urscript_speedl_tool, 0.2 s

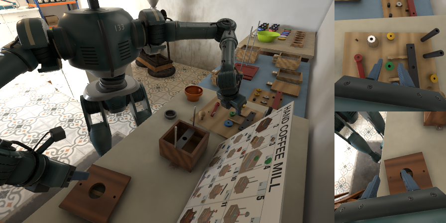R -266 420 265, 16 87 48, 95 0 -32, 59. L 293 466 603, 41 87 30, 57 1 -82, 42. Base. Camera 512, -1 62 79, 100 2 0

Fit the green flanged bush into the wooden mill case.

speedl(in_tool([0.000, 0.000, 0.000, 0.00, 0.00, 0.00]), a=5) # right
rq_move(118) # right
speedl(in_tool([-0.022, 0.002, 0.032, 0.00, 0.00, 0.00]), a=5) # left
rq_move(157) # left
set_base([0.000, 0.000, 0.00])
